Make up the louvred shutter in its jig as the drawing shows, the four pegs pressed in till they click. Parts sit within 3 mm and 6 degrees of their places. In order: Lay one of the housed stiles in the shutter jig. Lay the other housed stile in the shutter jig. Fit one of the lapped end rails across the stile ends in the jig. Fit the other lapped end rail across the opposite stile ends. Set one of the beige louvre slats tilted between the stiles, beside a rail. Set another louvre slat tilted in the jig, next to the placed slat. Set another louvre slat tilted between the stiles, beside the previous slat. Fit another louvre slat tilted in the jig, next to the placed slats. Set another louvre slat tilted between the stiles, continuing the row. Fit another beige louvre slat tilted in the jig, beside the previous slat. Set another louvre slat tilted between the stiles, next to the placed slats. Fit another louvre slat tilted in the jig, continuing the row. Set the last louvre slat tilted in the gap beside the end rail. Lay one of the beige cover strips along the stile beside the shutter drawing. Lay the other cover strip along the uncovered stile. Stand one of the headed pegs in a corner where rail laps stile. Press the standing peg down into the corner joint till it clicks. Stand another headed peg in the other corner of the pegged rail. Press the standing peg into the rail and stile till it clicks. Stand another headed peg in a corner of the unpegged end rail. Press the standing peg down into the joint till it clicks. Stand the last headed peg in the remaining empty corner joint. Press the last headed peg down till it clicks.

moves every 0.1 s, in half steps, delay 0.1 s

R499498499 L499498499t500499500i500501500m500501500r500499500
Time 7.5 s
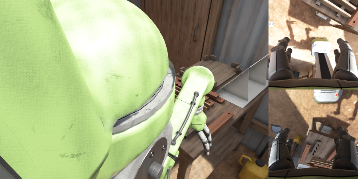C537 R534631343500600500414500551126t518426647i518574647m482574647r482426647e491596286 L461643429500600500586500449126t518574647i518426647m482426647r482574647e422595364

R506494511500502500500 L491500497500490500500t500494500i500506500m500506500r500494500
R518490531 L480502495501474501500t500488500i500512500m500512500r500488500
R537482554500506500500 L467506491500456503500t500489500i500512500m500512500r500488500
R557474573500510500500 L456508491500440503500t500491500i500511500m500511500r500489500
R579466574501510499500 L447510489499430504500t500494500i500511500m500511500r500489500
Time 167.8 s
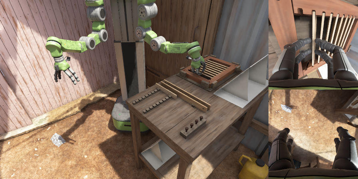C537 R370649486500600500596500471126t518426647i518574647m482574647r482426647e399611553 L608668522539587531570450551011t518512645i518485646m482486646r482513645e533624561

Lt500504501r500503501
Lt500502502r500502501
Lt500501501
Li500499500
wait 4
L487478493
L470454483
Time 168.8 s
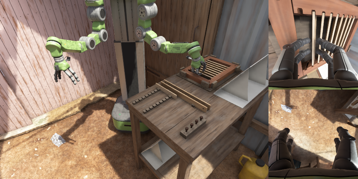C537 R370649486500600500596500471126t518426647i518574647m482574647r482426647e399611553 L608668522539586531570450551016t518516646i518484646m482485646r482516647e533623561

L445442468499500501500
L421446456497500506500m500499500
L401466445495498509500
L388490441493498510500
L385504441492500512500
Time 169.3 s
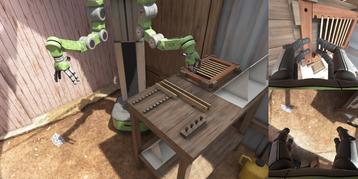C537 R370649486500600500596500471126t518426647i518574647m482574647r482426647e399611553 L589657510536589528571454553016t518516646i518484646m482484646r482516647e528617558

L382506441490500513500
L382506441490500513500
L382506441492500512500
L382506441492498512500
L385506441490498513500
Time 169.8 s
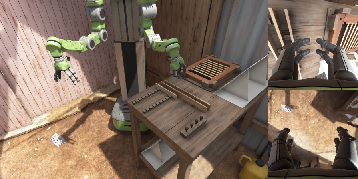C537 R370649486500600500596500471126t518426647i518574647m482574647r482426647e399611553 L557658494529593521575464556016t518516646i518484646m482484646r482516647e521616553

L394518447492500512500
L411532457493500510500
L447542475495500509500
L479544491
L497528500
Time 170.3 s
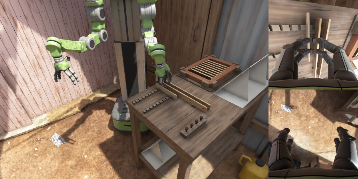C537 R370649486500600500596500471126t518426647i518574647m482574647r482426647e399611553 L536666482521596516577473558016t518516646i518484646m482484646r482516647e517622548

hold
hold
L500500503
hold
hold
hold
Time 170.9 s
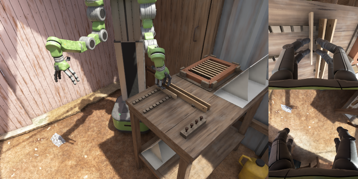C537 R370649486500600500596500471126t518426647i518574647m482574647r482426647e399611553 L536668482521597516577474558016t518516646i518484646m482484646r482516647e517623548

hold
hold
L503500503
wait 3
L501506501
L501514501500500497500
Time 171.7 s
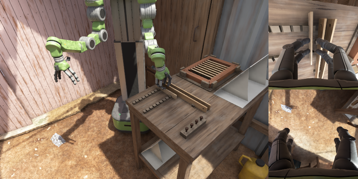C537 R370649486500600500596500471126t518426647i518574647m482574647r482426647e399611553 L536669482521597516577474558016t518516646i518484646m482484646r482516647e517624548

L501522501
L500528503
L500520503
Le500492497
hold
